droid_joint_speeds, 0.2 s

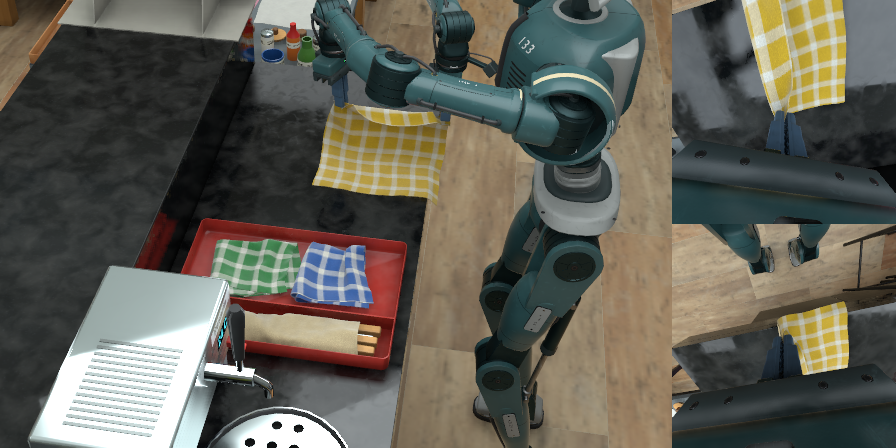R joints 96 21 -92 132 94 -87 111, 258 -35 121, 0 1 -100, 0 100 1, 3. L joints 101 2 -102 69 109 -87 37, 482 -36 131, -10 1 -99, 45 89 -4, 3. Torso joints 490. Base. Camera 247 1701 1359, 10 -73 -67, -99 -15 1

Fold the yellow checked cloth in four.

[0.02, 0.13, -0.12, 0.09, -0.07, 0.09, -0.05, 0.97, -0.06, -0.13, -0.01, -0.14, -0.02, 0.03, -0.01, 0.97, 0.000, 0.000, 0.000, 0.00]
